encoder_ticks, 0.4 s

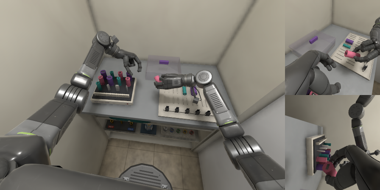R joints 39 18 -30 79 90 -66 -119, 548 -10 161, 60 54 -58, -55 81 18, 24, tips 15 27 124, 24 66 125, 7 66 125, -10 42 56, -22 41 51. L joints 58 17 -20 54 72 -91 -12, 574 136 205, -43 -43 -80, -77 63 8, 39, tips 14 -20 124, 24 -74 125, 6 -74 125, -10 -41 65, -21 -40 59. Torso joints 397. Base. Head 9 51. Camera 68 13 643, 62 10 -78, 16 -99 0
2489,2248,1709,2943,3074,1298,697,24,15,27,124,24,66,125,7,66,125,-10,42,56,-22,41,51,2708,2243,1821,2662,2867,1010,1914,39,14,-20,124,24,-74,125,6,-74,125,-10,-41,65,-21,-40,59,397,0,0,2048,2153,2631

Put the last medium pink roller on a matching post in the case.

2495,2194,1718,2942,3167,1224,558,10,17,51,116,22,52,121,6,54,120,-11,42,56,-21,41,51,2728,2202,1874,2581,2953,946,2000,39,15,-19,124,24,-74,125,6,-75,125,-10,-40,66,-21,-39,60,397,0,0,2048,2151,2631
